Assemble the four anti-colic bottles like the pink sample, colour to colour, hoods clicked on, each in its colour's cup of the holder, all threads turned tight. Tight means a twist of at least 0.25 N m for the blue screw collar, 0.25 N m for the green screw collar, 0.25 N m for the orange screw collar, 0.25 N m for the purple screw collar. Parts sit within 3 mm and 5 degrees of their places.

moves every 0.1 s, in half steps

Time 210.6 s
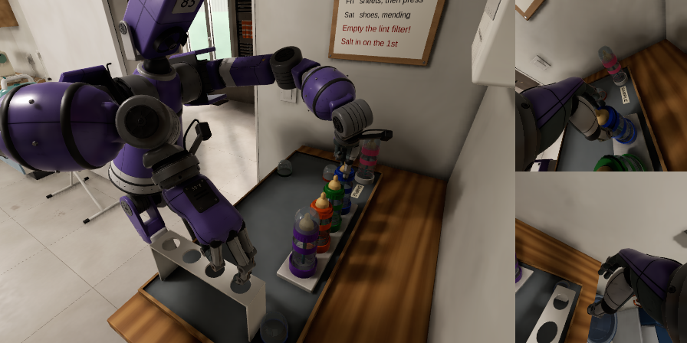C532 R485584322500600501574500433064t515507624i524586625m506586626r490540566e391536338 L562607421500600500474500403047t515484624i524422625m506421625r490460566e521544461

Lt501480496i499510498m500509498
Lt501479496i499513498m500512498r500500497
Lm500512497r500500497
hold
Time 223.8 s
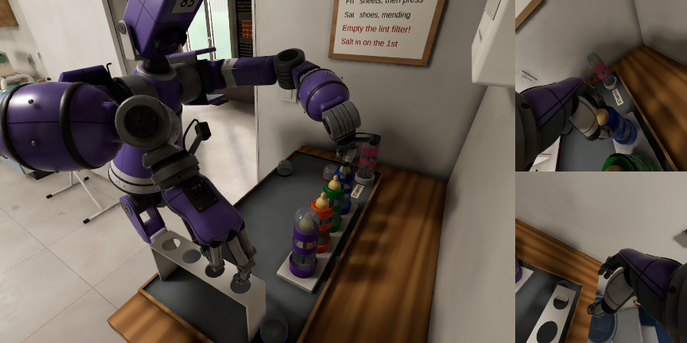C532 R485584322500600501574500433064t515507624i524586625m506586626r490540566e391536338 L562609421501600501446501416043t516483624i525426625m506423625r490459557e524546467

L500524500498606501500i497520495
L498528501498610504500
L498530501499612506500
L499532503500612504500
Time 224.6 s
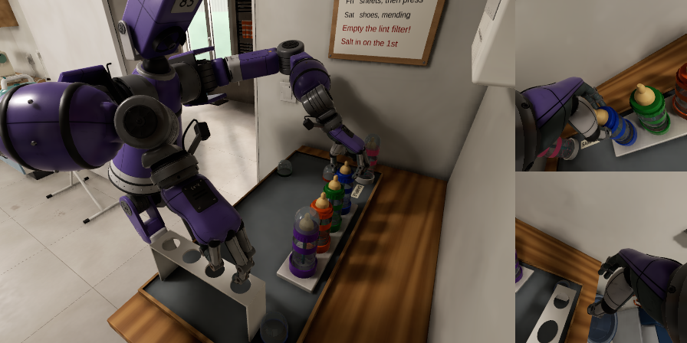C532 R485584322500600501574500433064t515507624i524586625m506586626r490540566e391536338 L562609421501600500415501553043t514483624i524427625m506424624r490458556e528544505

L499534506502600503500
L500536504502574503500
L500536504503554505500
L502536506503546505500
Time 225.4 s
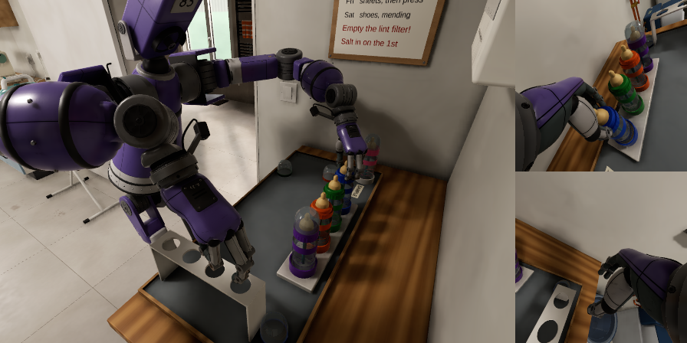C532 R484584322500600501574500433064t515507624i524586625m506586626r490540566e391536338 L562609421501600498480502598043t516484624i524427625m506424624r490458556e527551512

L502540503506546501500
L500540504506548501500
L499540506505548504500
L499540506507546503500
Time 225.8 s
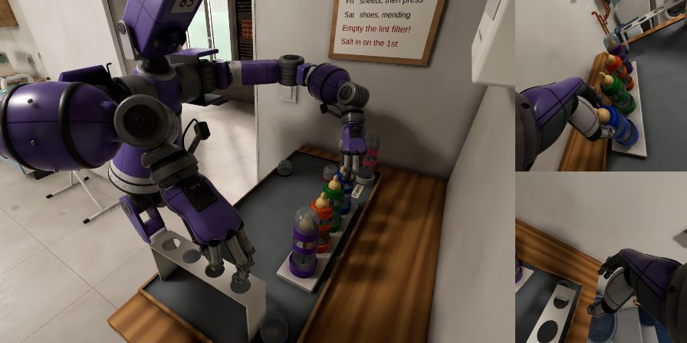C532 R485584322500600501574500433064t515507624i524586625m506586626r490540566e391536338 L562609421500600498510502599042t522484624i523427625m505426624r490458556e528555508

L499540506506542501500
L503502498500498500500
Lt495459486m501518494r500499500
hold
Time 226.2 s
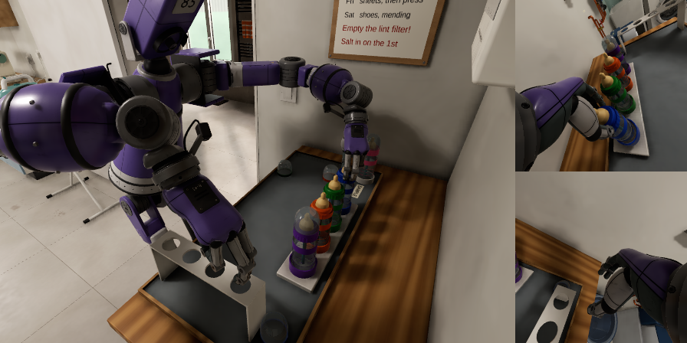C532 R485584322500600501574500433064t515507624i524586625m506586626r490540566e391536338 L563609421500600497512503599042t519483624i524426625m506424626r490457556e529556507

R500500500 Lt502460487m500521492
L500506500
Lt504460487
Lt504463489i498518496m499519493
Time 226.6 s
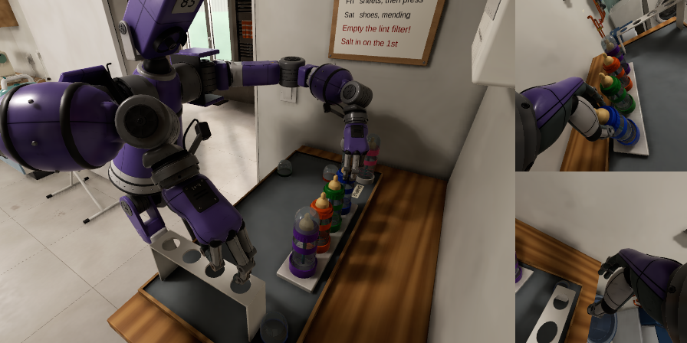C532 R485584322500600501574500433064t515507624i524586625m506586626r490540566e391536338 L563609421500600498513502599042t520483624i524426625m506425626r490457556e529556507

Lt501483497i499508499m500509498
L500504500t498500500i500501500m500499500
Lt498501500i500499500
L500502500t498502500i500499500m500498500
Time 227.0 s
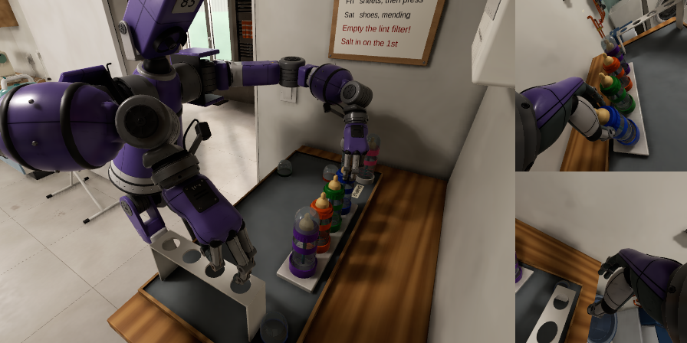C532 R485584322500600501574500433064t515507624i524586625m506586626r490540566e391536338 L563609421500600498513502599046t520485624i524424626m506423626r490457556e529556507

Lt499501500i500498500m500497500
Lt499503500i500496500m500496500
Lt498509500i500491500m500491500r500502504
Lt496509500m500494500r500501505
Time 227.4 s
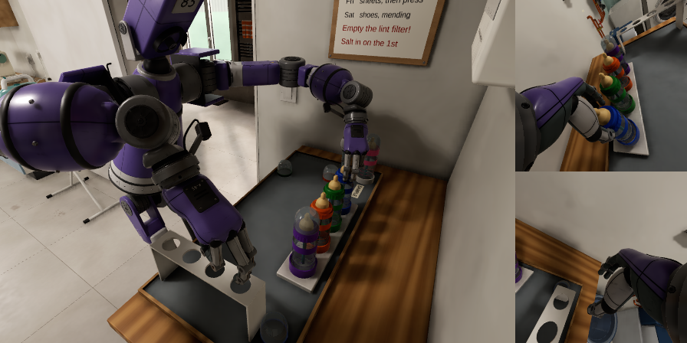C532 R485584322500600501574500433064t515507624i524586625m506586626r490540566e391536338 L562609421500600498513502599058t518491624i524418626m506417626r490458558e529556507

L500486500t496505500i500495500r500501506
L500466500t497499500r500501506
L498438504t499502500i500495500m500495500r500501505
L492418510e498460508
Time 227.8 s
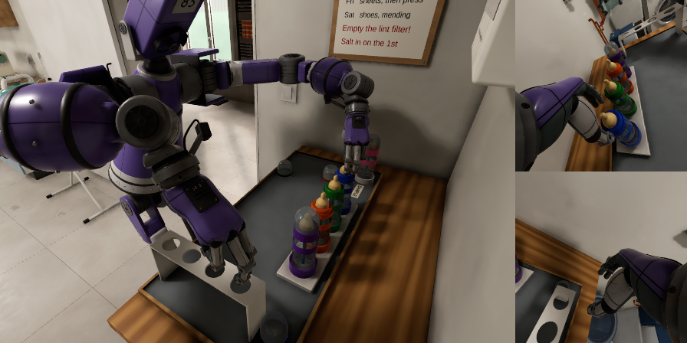C532 R485584322500600501574500433064t515507624i524586625m506586626r490540566e391536338 L562600421500600498513502599066t515494624i524413626m506413626r490459565e529554507

L475434539e489464545
L451470576501498502500
L435512603501496502500
L431534608501496502500
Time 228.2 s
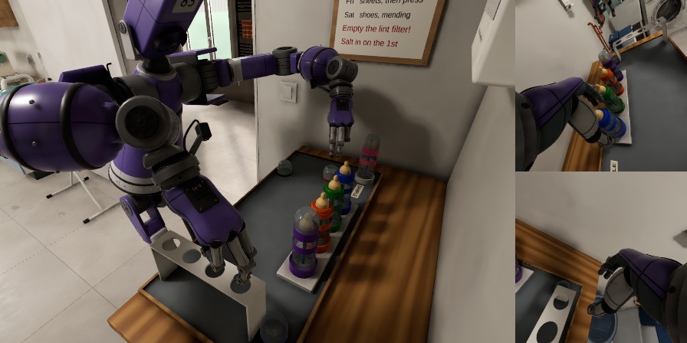C532 R485584322500600501574500433064t515507624i524586625m506586626r490540566e391536338 L552595437501600498511502599070t515496624i524410626m506410626r490459565e524550523

L434548604501496502500
L433554600503496501500
L435556599503496501500
L435556599502496503500
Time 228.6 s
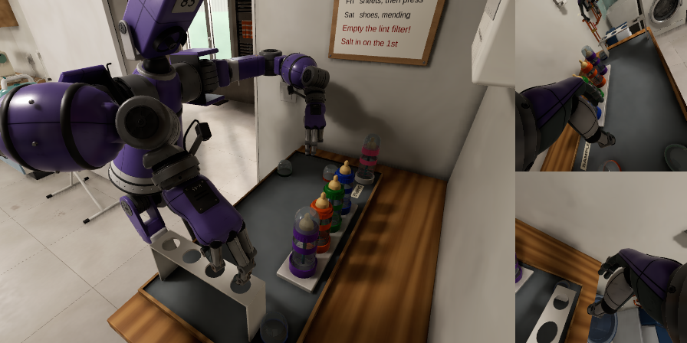C532 R485584322500600501574500433064t515507624i524586625m506586626r490540566e391536338 L538606458501600499508501600070t515496624i524410626m506410626r490459565e511555545

L438558596
L440564595501498502500
L447566584503496501500
L451570572e434508545
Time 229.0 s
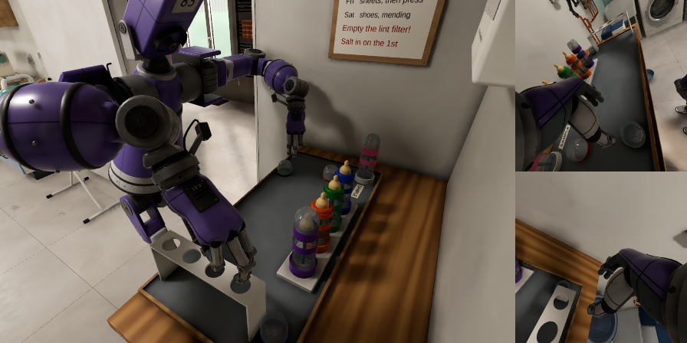C532 R485584322500600501574500433064t515507624i524586625m506586626r490540566e391536338 L526619476500600500505500600070t515496624i524410626m506410626r490459565e494556560

L467566549e458508527
L484556527e483506511
L495532510e499500503
L498518504e502502499
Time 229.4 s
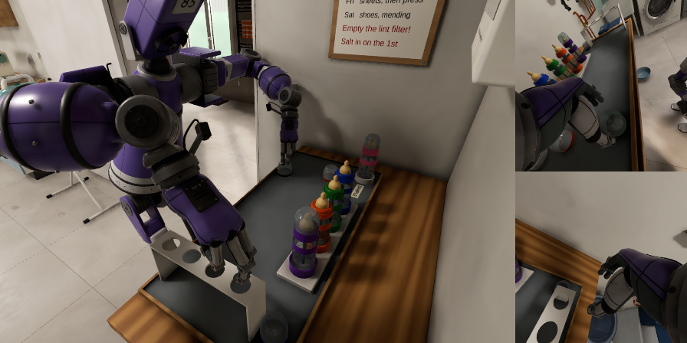C532 R485584322500600501574500433064t515507624i524586625m506586626r490540566e391536338 L523629482500600500505500600070t515496624i524410626m506410626r490459565e488557563

hold
hold
hold
hold
L501514497500498500500
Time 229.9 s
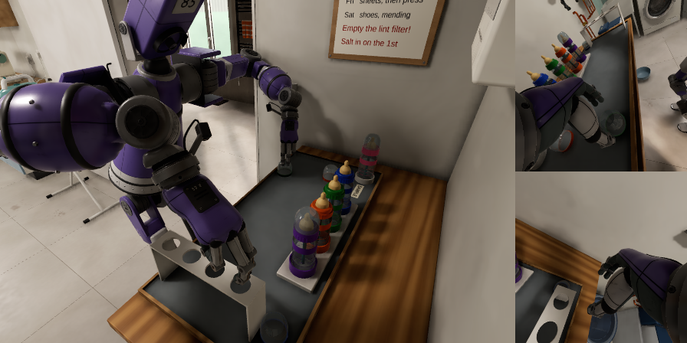C532 R485584322500600501574500433064t515507624i524586625m506586626r490540566e391536338 L523629482500600500506500600070t515496624i524410626m506410626r490459565e488558563

L501528497
L499540498
L497542499t500497500i500502500m500503500
L497538499t500494500i500504500m500505500
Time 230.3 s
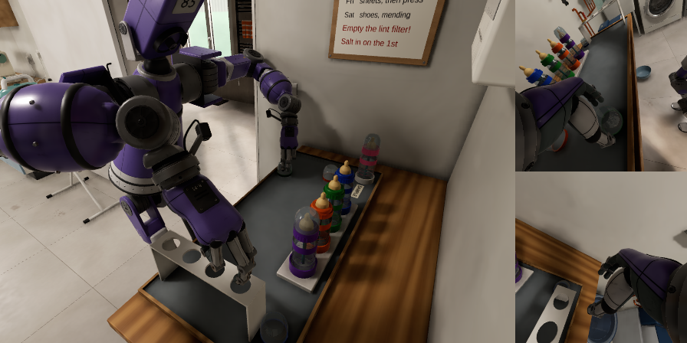C532 R485584322500600501574500433064t515507624i524586625m506586626r490540566e391536338 L523636481500600500505500600070t515496624i524411626m506411626r490459565e491558562

L499528498500498500500t500492500i500507500m500507500
L500514500t500488500i500511500m500511500
L500506500t500490500i500511500m500507500
Li500502500m500504499
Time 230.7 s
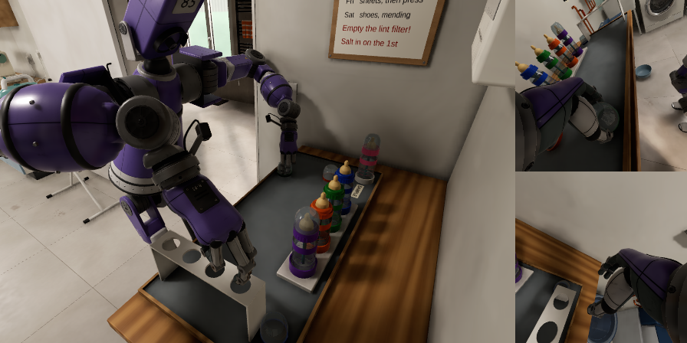C532 R485584322500600501574500433064t515507624i524586625m506586626r490540566e391536338 L523640481500600500504500600051t515487624i524420626m506420626r490459565e492558561

Lt501483498i499505499m500506498r500500498
Lt502473494i498510498m500511496r500500497
L500496500t502473494i498512498m500513496
L501480497t502471493i499516498m500516496r500500497
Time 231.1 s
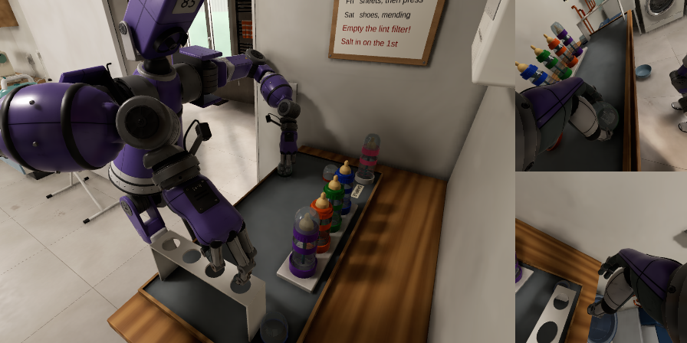C532 R485584322500600501574500433064t515507624i524586625m506586626r490540566e391536338 L523640481500600500504500600049t515484624i524419625m506420625r490459563e492558561

L502458492r500500497
L509438473
L516426452r500500497
L526420426
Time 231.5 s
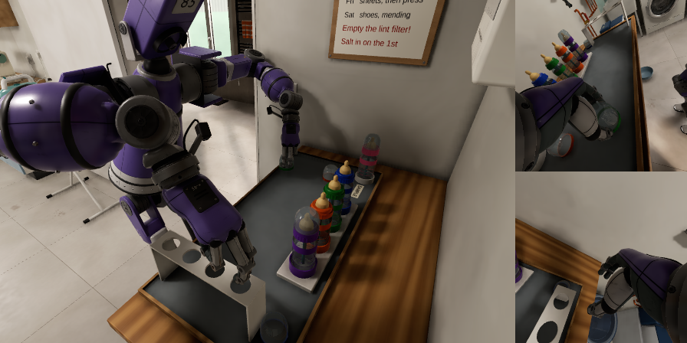C532 R485584322500600501574500433064t515507624i524586625m506586626r490540566e391536338 L524628476500600500504500600049t515484624i525420625m506420625r490459560e493558560

L533424410
L535428399i498515498r500499498
L536432394e580482425
L536436394e577474416
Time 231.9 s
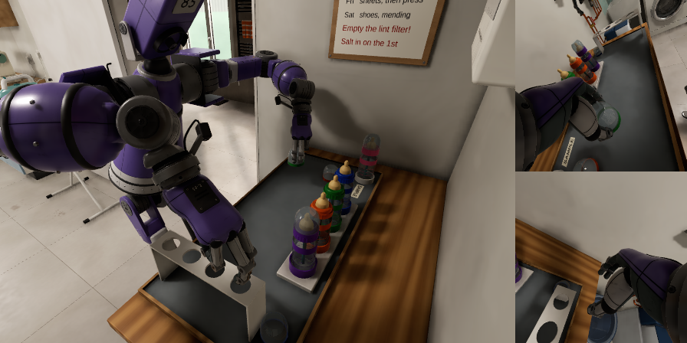C532 R485584322500600500574500433064t515507624i524586625m506586626r490540566e391536338 L531613456499600501504500600049t515484624i525420625m506420625r490458557e508556548

L538434393r500499499
L535438392
L536436394
L536440394
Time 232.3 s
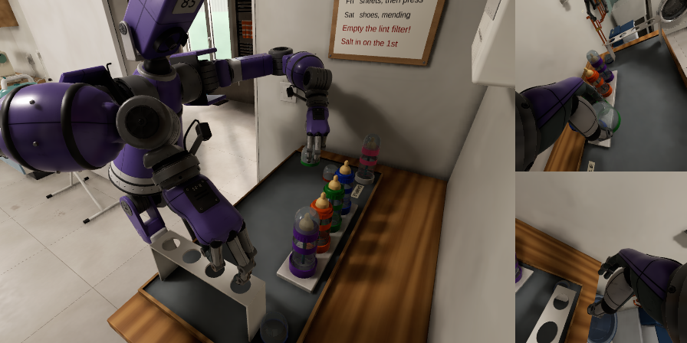C532 R485584322500600500574500433064t515507624i524586625m506586626r490540566e391536338 L539600434499600501504499600049t515484624i524420625m506420625r490457556e522550528

L535442392
L538448388e529472386
L537464391e519476388
L532502409e512496407
